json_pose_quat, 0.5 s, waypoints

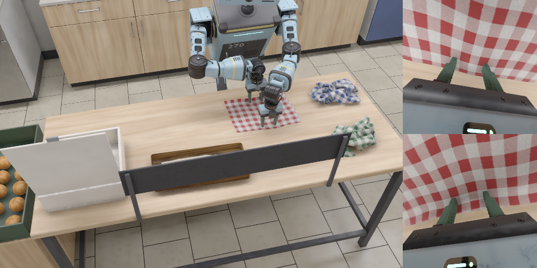R 446 -23 16, 7 1 -100, -1 -100 -1, 56. L 641 -14 16, -1 0 -100, 0 100 0, 56. Base. Camera 1966 -582 1386, -69 11 -71, 19 98 -3
{"right": {"position": [0.446, -0.023, 0.016], "rotation": [0.004, -0.999, 0.004, -0.036], "gripper": 0.056}, "left": {"position": [0.641, -0.014, 0.016], "rotation": [0.003, -0.002, -1.000, -0.002], "gripper": 0.056}, "base": [0.000, 0.000, 0.000]}

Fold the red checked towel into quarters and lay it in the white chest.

{"right": {"position": [0.445, -0.023, 0.013], "rotation": [0.003, -0.999, 0.004, -0.032], "gripper": 0.046}, "left": {"position": [0.642, -0.014, 0.013], "rotation": [0.002, -0.002, -1.000, -0.001], "gripper": 0.046}}
